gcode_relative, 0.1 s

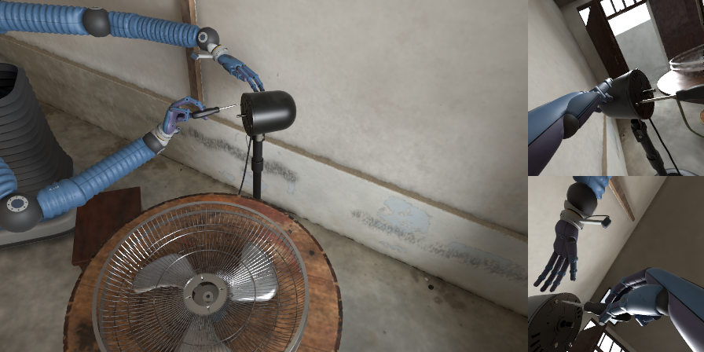R 894 -443 829, 87 -44 23, -10 31 95, 18, tips 16 26 145, 23 57 142, 7 61 142, -9 36 58. L 1038 -350 819, 3 -54 -84, -68 60 -41, 6, tips 62 -120 84, 26 -136 133, 1 -146 137, -19 -135 133. Camera 765 -1476 1616, 23 65 -73, 96 -29 5

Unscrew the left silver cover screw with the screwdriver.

T1 G91 G1 X-0.7 Y0.5 Z0.8 A8.8 B1.2 C-0.2 S3.1
T1 M100 (index) 0.0 1.2 0.8
T1 M100 (middle) 0.4 0.8 1.1
T2 G91 G1 X0.1 Y0.2 Z0.0
